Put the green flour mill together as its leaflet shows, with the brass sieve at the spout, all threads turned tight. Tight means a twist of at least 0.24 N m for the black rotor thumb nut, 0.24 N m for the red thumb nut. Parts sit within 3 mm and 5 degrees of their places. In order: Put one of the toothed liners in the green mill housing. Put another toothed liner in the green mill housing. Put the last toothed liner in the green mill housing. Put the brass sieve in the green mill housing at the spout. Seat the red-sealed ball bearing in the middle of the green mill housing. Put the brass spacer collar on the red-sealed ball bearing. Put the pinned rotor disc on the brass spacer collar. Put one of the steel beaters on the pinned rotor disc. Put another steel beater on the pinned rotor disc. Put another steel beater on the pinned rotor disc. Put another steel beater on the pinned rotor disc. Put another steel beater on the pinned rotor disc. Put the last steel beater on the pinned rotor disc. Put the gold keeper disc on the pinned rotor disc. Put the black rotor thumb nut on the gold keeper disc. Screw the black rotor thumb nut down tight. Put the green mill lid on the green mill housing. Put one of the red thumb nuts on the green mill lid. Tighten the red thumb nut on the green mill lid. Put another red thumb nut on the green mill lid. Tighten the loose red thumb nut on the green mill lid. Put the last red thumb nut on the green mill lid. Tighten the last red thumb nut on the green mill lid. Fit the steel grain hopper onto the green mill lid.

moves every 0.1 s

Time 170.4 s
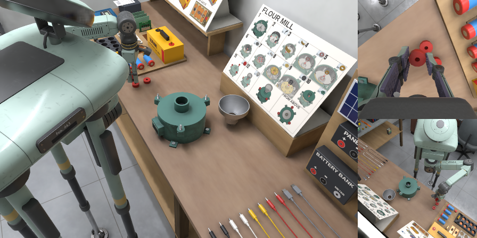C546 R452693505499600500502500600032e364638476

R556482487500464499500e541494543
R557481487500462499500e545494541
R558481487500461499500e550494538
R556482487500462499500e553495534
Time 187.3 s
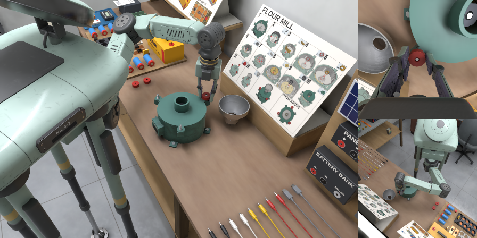C546 R524682461500600500407500536032e450641509

R501500500500562500500e500500500
R501500500500561500500e501502501
R501500500500561500500e500500500
R501500499500561500500e502502500
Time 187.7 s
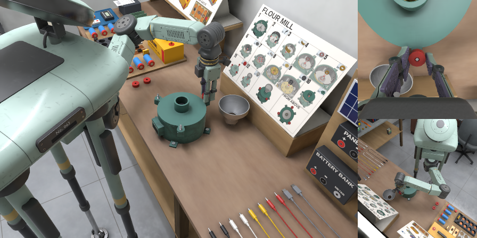C546 R524682462500600500471500596032e450642509

R501500499500561500500e500500500
R501500499500562500500e500499500
R500500499500562500500e501501500
R500500499500562500500e500499500
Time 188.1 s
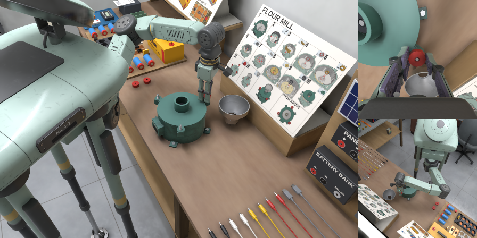C546 R524682462500600500556500583032e451642510

R500500499500562500500e501501500
R500500499500561500500e499499500
R500500499500561500500e500500500
R500500499500561500500e500500500
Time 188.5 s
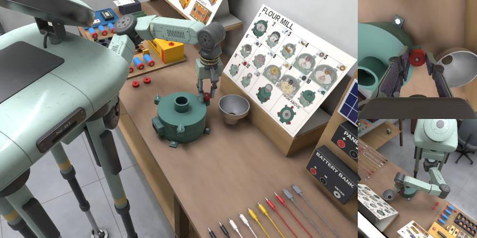C546 R524682462500600500600500508032e451642509

R500500499500561500500e500499500
R500500499500560500500e501502501
R500500500500561500500e499499500
R500500500500560500500e496497500
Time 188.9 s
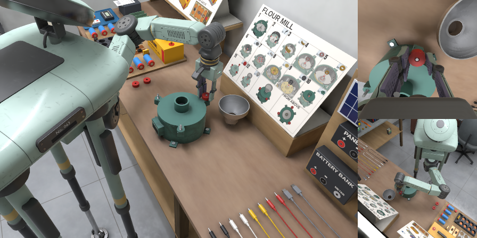C546 R524682461500600500568500426032e451642509

R500500500500560500500e498499500
R500500500500561500500
R500500500500556500500e501505502
R500500500500536500500e497496500
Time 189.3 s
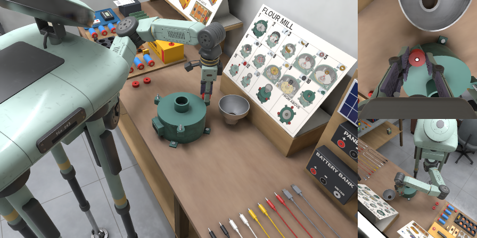C546 R524682461500600500488500401032e452644510

hold
R500500500500502500500
hold
R500500500500500500510
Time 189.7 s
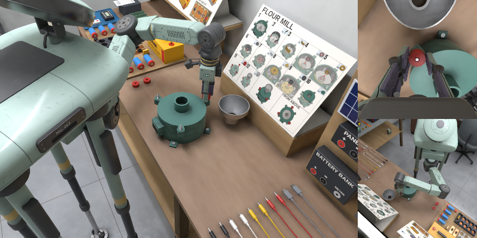C546 R524682461500600500476500403032e451643510

hold
hold
hold
R500500500500496500500
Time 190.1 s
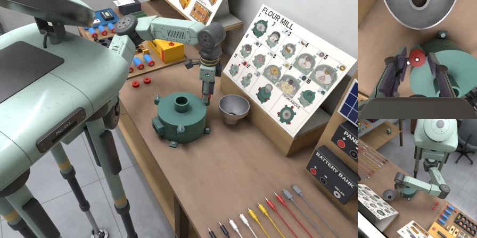C546 R524682461500600500476500403042e451643509

R500500500500477500500
R500500500500457500500
R500500500500447499500e488475493
R500500500500445499500e492484495
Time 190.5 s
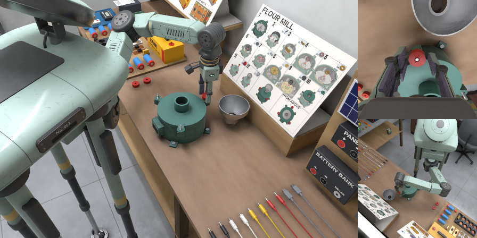C546 R524682461500600500528500404042e448636508

R500500500500443500500e496491497
R501500500499445500500e500501500
R500500500499444500500e498497499
R500500500500445500500e499499500
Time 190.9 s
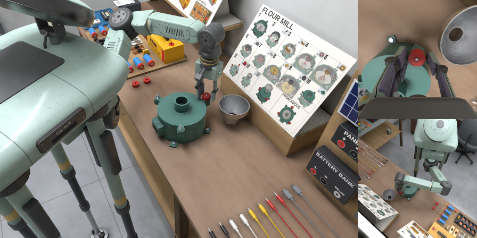C546 R524682461500600500590500456042e447634507

R500500500500444500500e499497499
R500500500500444500500e500500500
R500500500500444500500e500502501
R500500500500445500500e499499500
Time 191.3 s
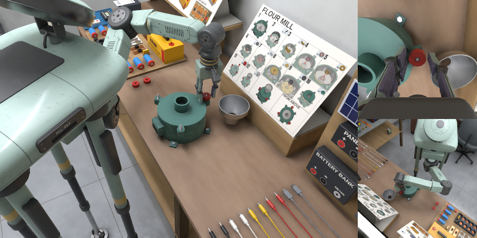C546 R524682461500600500593500537042e447634507

R500500500500444500500e500501501
R500500500500444500500e500500500
R500500500500444500500e500501500
R500500500500444500500e500501500
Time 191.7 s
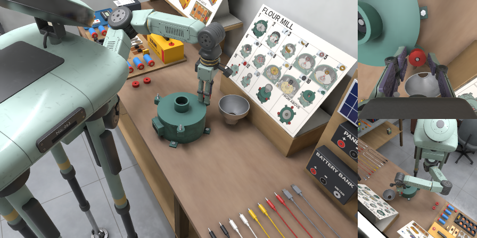C546 R524682461500600500537500593042e447633507

R500500500500444500500e499499500
R500500500500445500500e501502501
R500500500500445500500e500500500
R500500500500444500500e500500500
